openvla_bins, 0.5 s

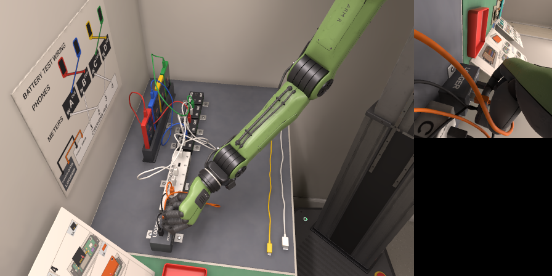R -113 198 855, -89 30 34, -5 69 -72, 3, tips 17 34 107, 18 58 109, 7 45 63, -10 43 56. Base. Camera 824, 0 -69 -73

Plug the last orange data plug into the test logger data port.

130 128 130 128 129 129 1 128 128 128 128 128 128 128 128 128 128 128 128 128 128 128
